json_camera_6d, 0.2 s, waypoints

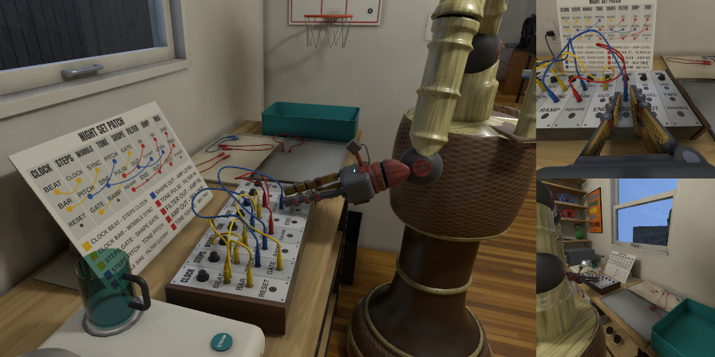R 58 44 825, -90 25 35, 22 -43 88, 18. Base. Camera 1318, 0 -91 -42
{"arm": {"position": [0.058, 0.044, 0.825], "rotation": [-0.368, -0.868, -0.332, 0.219, -0.428, 0.877], "gripper": 0.018}, "base": [0.000, 0.000, 0.000]}

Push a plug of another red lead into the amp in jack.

{"arm": {"position": [0.107, 0.030, 0.809], "rotation": [-0.368, -0.868, -0.334, 0.219, -0.430, 0.876], "gripper": 0.024}, "base": [0.000, 0.000, 0.000]}
